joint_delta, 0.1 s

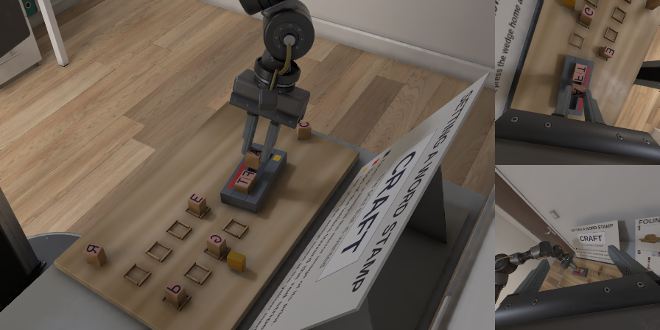R joints 170 57 -127 144 -37 -9 -7, 445 -203 479, 79 52 -34, 41 -85 -34, 110. L joints 107 14 -128 77 -49 37 -112, 592 126 93, -15 -25 -96, -99 4 14, 23. Torso joints 681. Camera 836 -460 680, -29 65 -70, 92 38 -3

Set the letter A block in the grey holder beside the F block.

R500500500500500500500500 L488498498497506489500477
